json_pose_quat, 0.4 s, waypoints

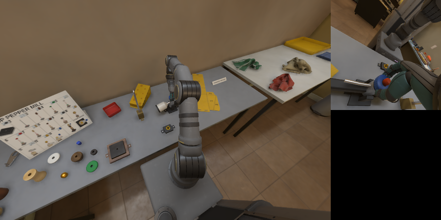R 451 -141 121, 0 0 -100, -88 48 0, 34, tips 13 16 104, 20 62 105, 6 63 105. Base. Head -26 52. Camera 8 125 638, 56 -27 -79, -44 -90 0
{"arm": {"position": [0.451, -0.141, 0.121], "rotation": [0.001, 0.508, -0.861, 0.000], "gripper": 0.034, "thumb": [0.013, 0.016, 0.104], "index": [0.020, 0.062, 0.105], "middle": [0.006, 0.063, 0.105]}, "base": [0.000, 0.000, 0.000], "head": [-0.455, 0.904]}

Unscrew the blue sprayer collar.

{"arm": {"position": [0.451, -0.141, 0.122], "rotation": [0.001, 0.400, -0.916, 0.000], "gripper": 0.039, "thumb": [0.013, 0.014, 0.105], "index": [0.020, 0.065, 0.105], "middle": [0.006, 0.066, 0.105]}, "head": [-0.452, 0.904]}
